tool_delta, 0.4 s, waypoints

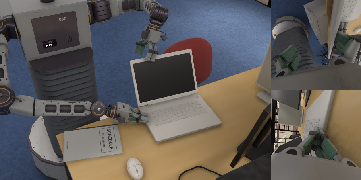R 46 982 996, 94 32 8, -32 95 -3, 0. L 43 818 1267, -32 87 -37, 45 -20 -87, 112. Camera 1013, 0 63 77, 100 0 0

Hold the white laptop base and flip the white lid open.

R501509502498500500500 L504493501498499496500
